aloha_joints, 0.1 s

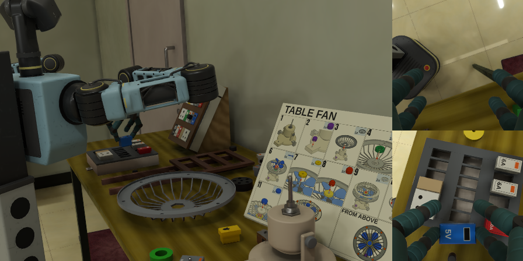R joints 100 52 -92 137 93 -63 103, 345 -35 125, 13 44 -89, 96 -29 -1, 35, tips 19 -26 131, 19 26 131, -19 28 132, -19 -29 131. L joints 122 80 -105 136 107 -112 -84, 293 313 150, -17 20 -97, 77 64 0, 77, tips 19 47 131, 19 -46 131, -19 -47 131, -19 47 131. Torso joints 598. Base. Camera -727 -1148 481, 78 58 -23, 59 -81 -6
[2.122, 1.401, -1.837, 2.374, 1.860, -1.959, -1.464, 0.69, 0.019, 0.047, 0.131, 0.019, -0.046, 0.131, -0.019, -0.047, 0.131, -0.019, 0.047, 0.131, 1.749, 0.904, -1.603, 2.385, 1.625, -1.094, 1.796, 0.32, 0.019, -0.026, 0.131, 0.019, 0.026, 0.131, -0.019, 0.028, 0.132, -0.019, -0.029, 0.131, 0.598, 0.000, 0.000, 0.000]

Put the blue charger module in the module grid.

[2.121, 1.402, -1.837, 2.374, 1.860, -1.958, -1.463, 0.69, 0.019, 0.047, 0.131, 0.019, -0.047, 0.131, -0.019, -0.047, 0.131, -0.019, 0.046, 0.131, 1.747, 0.841, -1.654, 2.409, 1.428, -1.090, 2.136, 0.32, 0.019, -0.026, 0.131, 0.019, 0.026, 0.131, -0.019, 0.017, 0.130, -0.019, -0.017, 0.129, 0.598, 0.000, 0.000, 0.000]
